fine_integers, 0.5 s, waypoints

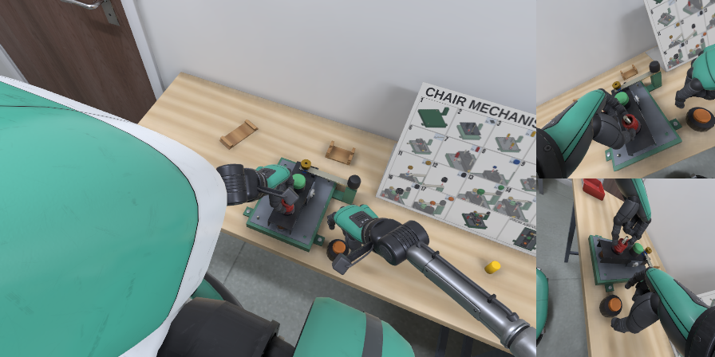R 375 -170 893, 0 1 -100, 64 77 1, 43, tips 15 7 125, 15 87 126, 6 43 74, -10 41 65, -22 39 59. L 406 -23 910, 0 -26 -96, -100 0 0, 12, tips 15 -27 124, 16 -65 125, 6 -44 70, -10 -40 62, -21 -40 56. Base. Camera 9 -166 1664, 49 23 -84, 41 -91 -1
37542,-16974,89336,-10725,-29520,-89,4253,1537,738,12466,1529,8661,12587,649,4322,7425,-974,4058,6549,-2157,3946,5904,40632,-2335,90971,20844,-20741,2786,1218,1537,-2745,12415,1556,-6544,12531,643,-4382,7008,-966,-3978,6171,-2096,-4012,5578,0,0,0

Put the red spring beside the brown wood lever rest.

37544,-16981,89334,-10726,-29520,-88,4278,1454,701,12468,1534,8646,12587,650,4323,7436,-976,4060,6542,-2135,3945,5879,40695,-2311,95053,20842,-20742,2786,0,1535,-3494,12214,1634,-5803,12363,651,-4388,6428,-959,-4071,5804,-2129,-4122,5181,10,5,2
